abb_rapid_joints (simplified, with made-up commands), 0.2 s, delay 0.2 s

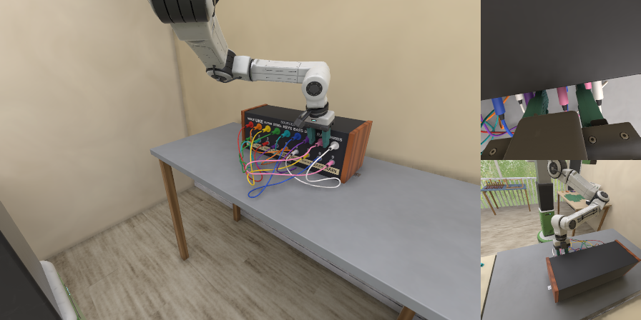R joints -41 67 102 109 -46 -80 -70, 764 -129 984, 34 -2 -94, -7 -100 0, 43. Torso joints 599. Base. Camera 18 -404 1289, 67 59 -45, 65 -76 -3
MoveAbsJ [-40.8,67.4,102.1,109.2,-46.2,-79.6,-69.9], v10, fine, tool0;
g_MoveTo 42.6;
Set_torso [599.1];
Set_base [0.0,0.0,0.0];

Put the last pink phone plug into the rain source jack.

MoveAbsJ [-40.9,67.6,102.0,109.7,-46.3,-79.9,-70.1], v10, fine, tool0;
g_MoveTo 50.3;
